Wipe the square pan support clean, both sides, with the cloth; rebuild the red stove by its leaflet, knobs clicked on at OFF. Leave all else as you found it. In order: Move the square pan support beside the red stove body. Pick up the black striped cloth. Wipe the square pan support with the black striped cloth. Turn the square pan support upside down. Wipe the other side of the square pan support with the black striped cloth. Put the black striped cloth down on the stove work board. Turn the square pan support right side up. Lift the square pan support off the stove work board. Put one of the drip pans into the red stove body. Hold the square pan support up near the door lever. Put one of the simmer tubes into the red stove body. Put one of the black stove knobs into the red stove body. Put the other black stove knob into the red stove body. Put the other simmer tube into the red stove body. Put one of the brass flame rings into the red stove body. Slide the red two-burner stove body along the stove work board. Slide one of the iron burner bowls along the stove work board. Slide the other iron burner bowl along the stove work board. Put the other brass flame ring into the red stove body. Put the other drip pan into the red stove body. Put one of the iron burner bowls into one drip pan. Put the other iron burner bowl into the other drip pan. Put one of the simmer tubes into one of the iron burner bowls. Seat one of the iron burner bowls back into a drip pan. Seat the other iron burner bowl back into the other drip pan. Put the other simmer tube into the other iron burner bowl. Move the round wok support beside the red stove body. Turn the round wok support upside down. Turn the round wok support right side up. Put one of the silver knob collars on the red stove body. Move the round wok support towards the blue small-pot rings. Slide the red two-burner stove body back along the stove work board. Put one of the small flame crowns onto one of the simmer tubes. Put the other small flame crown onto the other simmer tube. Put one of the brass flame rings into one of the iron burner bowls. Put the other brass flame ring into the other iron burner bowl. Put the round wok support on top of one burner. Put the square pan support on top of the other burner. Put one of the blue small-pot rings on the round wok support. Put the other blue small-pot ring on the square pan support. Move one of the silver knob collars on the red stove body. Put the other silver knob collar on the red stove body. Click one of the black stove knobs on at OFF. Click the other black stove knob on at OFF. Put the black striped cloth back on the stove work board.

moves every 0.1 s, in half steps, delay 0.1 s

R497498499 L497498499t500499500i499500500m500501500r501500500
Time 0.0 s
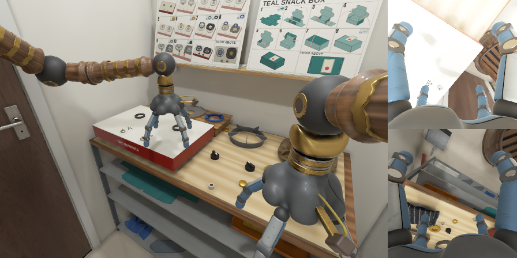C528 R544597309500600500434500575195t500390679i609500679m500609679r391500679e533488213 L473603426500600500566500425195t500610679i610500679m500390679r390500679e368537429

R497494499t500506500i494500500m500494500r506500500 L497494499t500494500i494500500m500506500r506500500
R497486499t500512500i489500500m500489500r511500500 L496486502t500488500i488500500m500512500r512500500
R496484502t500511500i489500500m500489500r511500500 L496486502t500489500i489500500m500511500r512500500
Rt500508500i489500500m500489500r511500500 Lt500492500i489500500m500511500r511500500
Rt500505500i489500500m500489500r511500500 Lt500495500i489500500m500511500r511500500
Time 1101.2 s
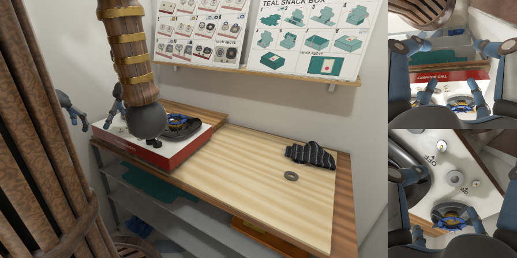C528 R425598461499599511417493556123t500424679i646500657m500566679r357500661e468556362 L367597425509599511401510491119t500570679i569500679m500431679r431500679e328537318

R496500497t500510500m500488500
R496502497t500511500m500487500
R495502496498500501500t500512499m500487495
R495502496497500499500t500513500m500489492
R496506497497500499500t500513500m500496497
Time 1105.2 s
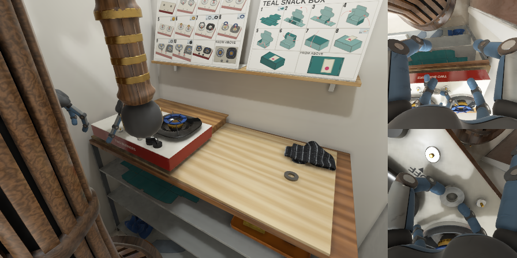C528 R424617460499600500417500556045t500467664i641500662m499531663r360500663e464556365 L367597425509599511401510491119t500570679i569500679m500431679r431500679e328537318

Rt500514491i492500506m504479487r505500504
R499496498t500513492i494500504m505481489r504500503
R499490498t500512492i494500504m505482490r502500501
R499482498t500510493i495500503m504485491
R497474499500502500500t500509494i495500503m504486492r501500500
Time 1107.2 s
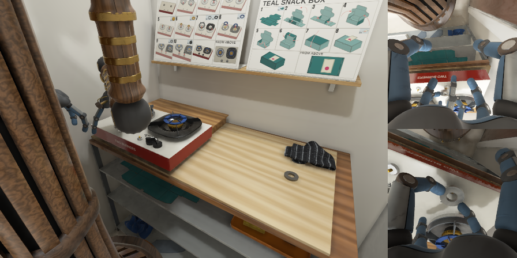C528 R406610461500600499446500584043t500467663i615500677m500530663r380500676e455557371 L367597425509599511401510491119t500570679i569500679m500431679r431500679e328537318

R501498497500500500500
hold
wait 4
R501500497
hold
hold
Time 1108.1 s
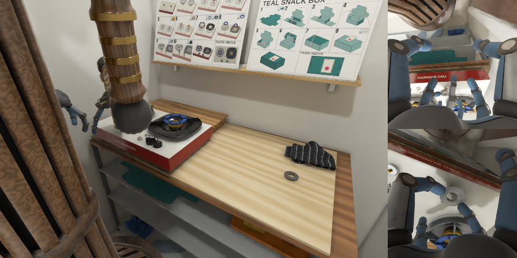C528 R407610461500600500447500585043t500467663i615500677m500530663r381500676e456557371 L367597425509599511401510491119t500570679i569500679m500431679r431500679e328537318

hold
R499506498
R499514498
R499518498502502499500
R500520500
R499516498
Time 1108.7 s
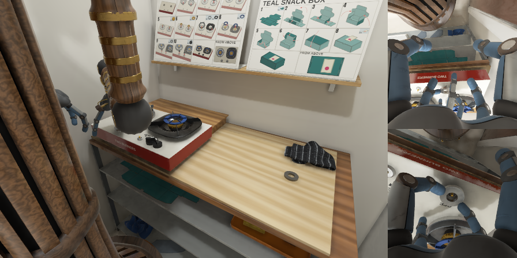C528 R406613461500600500447500585043t500467663i615500677m500530663r381500676e456557370 L367597425509599511401510491119t500570679i569500679m500431679r431500679e328537318

R499510498500500500500
R500504500
hold
R504500498
R504502498
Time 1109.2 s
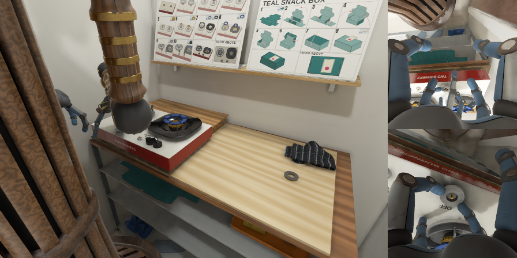C528 R406615461500600500447500585043t500467663i615500677m500530663r381500676e456557370 L367597425509599511401510491119t500570679i569500679m500431679r431500679e328537318

R502504499
R501504497
R501504497
R501504497
hold
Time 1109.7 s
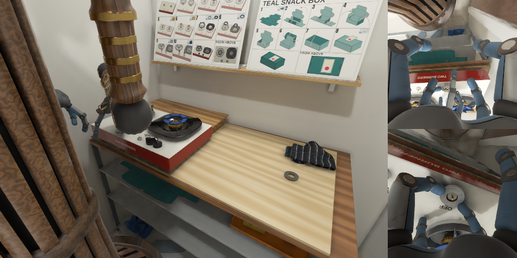C528 R406616461501600501447500585043t500467663i615500677m500530663r380500676e456557370 L367597425509599511401510491119t500570679i569500679m500431679r431500679e328537318

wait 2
Rt500503498m501495497
Rt500501500m500499500r500500501
Rt500499501m500501500r500500501
R502502499t500498503m500502500r500500499
Rm500503500r506500502
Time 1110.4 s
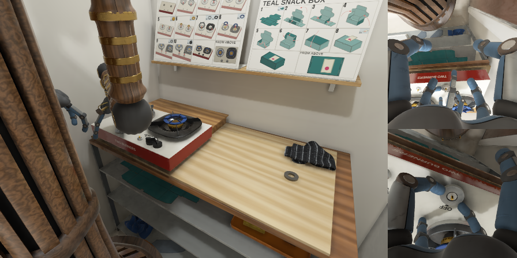C528 R406616461501600501447500585044t500467664i615500677m500530663r378500676e456557370 L367597425509599511401510491119t500570679i569500679m500431679r431500679e328537318

Rt500497504m500504500r502500500
Rt500495506i513500494m500508508r490500494
Rt500497504i520500489r475500482
Rt500497502i523500486r478500484
Ri515500489r481500485
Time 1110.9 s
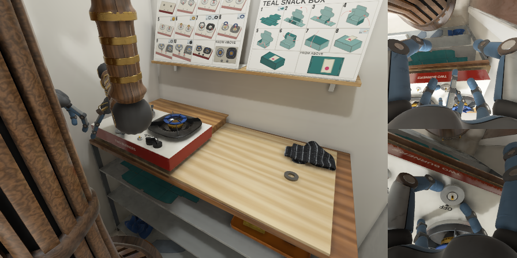C528 R407616461501600501447500585058t500462670i630500670m500539670r369500670e456557370 L367597425509599511401510491119t500570679i569500679m500431679r431500679e328537318

Rt500499499i511500491r491500493
Rt500499497r495500496
Rt500500497i505500496r495500496
Rt500499501r495500495
R501494497t500499503r496500496
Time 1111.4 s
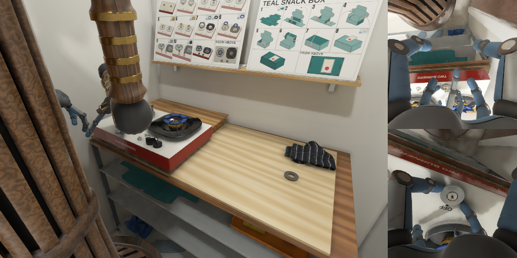C528 R406616461500600500447500585058t500462667i645500658m500539671r357500661e456557370 L367597425509599511401510491119t500570679i569500679m500431679r431500679e328537318

R501482497t500499503r496500497
R499466498r497500497
R499450498r497500497
R499448498
R500458500
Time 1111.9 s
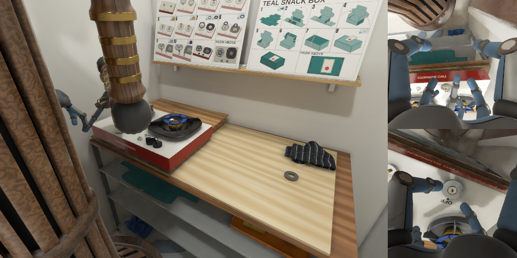C528 R406608461500600501447499585060t500460671i646500658m500540671r355500658e456557371 L367597425509599511401510491119t500570679i569500679m500431679r431500679e328537318

R505472502
R515484503502502499500
R532486510504504498500
R552482518508508498500
R571478524511510499500
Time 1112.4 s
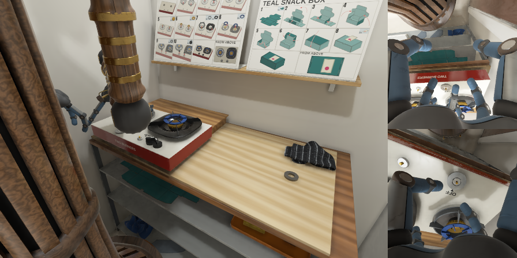C528 R411602463501600502449498586060t500460671i646500658m500540671r355500658e455557371 L367597425509599511401510491119t500570679i569500679m500431679r431500679e328537318

R586474528513510498500
R596474530512512496500e526500489
R599478526510512497500
R600484521508512498500
R604490514504512498500
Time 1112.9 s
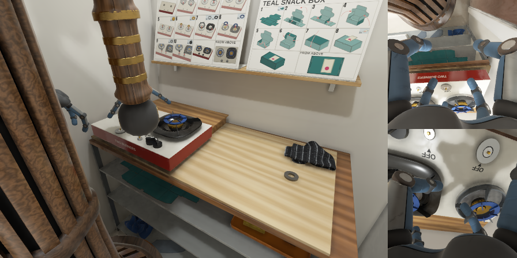C528 R436596471503599512458490590060t500460671i646500658m500540671r355500658e461557368 L367597425509599511401510491119t500570679i569500679m500431679r431500679e328537318

R604492510502512499500
R606494509499512498500
R606496506499510498500
R603498504499510498500
R603498499499512498500
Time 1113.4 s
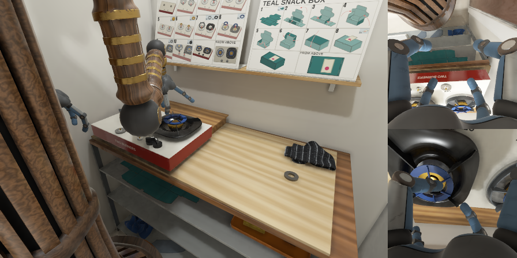C528 R465594474504599512468490594060t500460671i646500658m500540671r355500658e463556367 L367597425509599511401510491119t500570679i569500679m500431679r431500679e328537318

R604500492499512498500
R604502483498510501500
R602504475498510501500
R601504469497512499500
R601506469497512499500
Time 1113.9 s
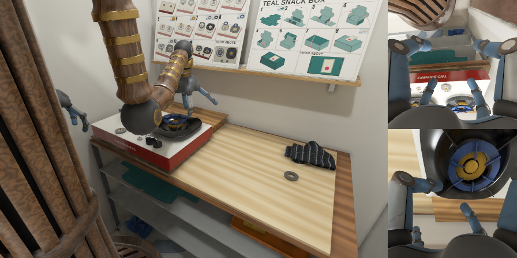C528 R494595470504600509477492597060t500460671i646500658m500540671r355500658e462556369 L367597425509599511401510491119t500570679i569500679m500431679r431500679e328537318

R601506469496510500500
R600506467496510500500
R599508465497510499500
R597510462497512499500
R592516455497512499500
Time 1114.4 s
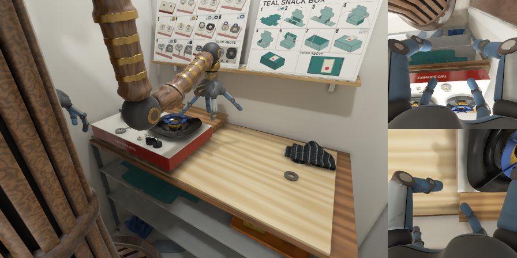C528 R521598461503600505487495599060t500460671i646500658m500540671r355500658e461556375 L367597425509599511401510491119t500570679i569500679m500431679r431500679e328537318

R587520451497512499500e493496535
R586524445497512499500
R581528443497512499500
R581530438497514499500
R582530440497512499500
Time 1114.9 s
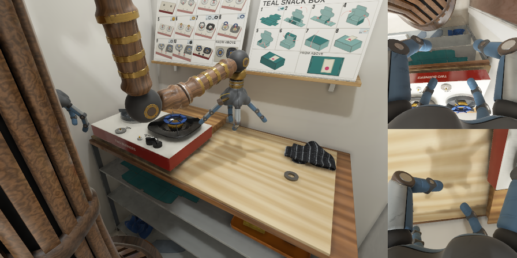C528 R545604447501600503498497600060t500460671i646500658m500540671r355500658e460555386 L367597425509599511401510491119t500570679i569500679m500431679r431500679e328537318

R582530440497512499500
R582532440496514497500
R581532438496514497500
R580530437499512498500
R577530436499512498500e545480540
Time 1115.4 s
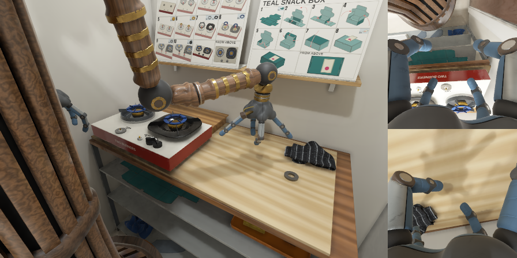C528 R568614430499600501510499599060t500460671i646500658m500540671r355500658e467551398 L367597425509599511401510491119t500570679i569500679m500431679r431500679e328537318

R574530433496514497500
R569530429496514497500
R565532422498514496500
R559534423500512496500
R555534427498512496500
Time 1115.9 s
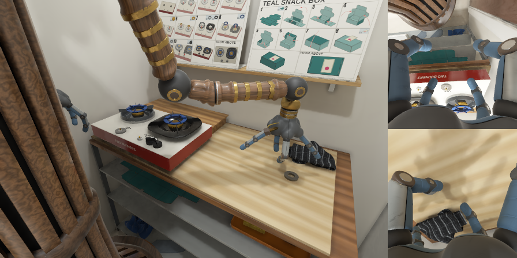C528 R587623411499600501522500597060t500460671i646500658m500540671r355500658e482546406 L367597425509599511401510491119t500570679i569500679m500431679r431500679e328537318

R545532439498510496500
R534530456498508496500
R520524469
R509516487499502498500
R503508496
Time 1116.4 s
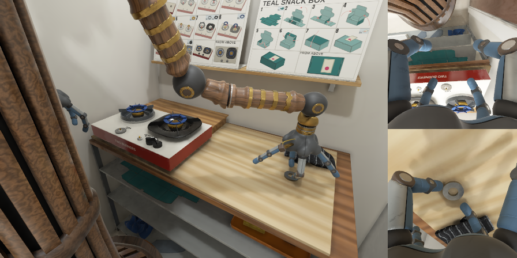C528 R597632398499600500529500596060t500460671i646500658m500540671r355500658e494542404 L367597425509599511401510491119t500570679i569500679m500431679r431500679e328537318

hold
hold
R496498497
hold
R497502499
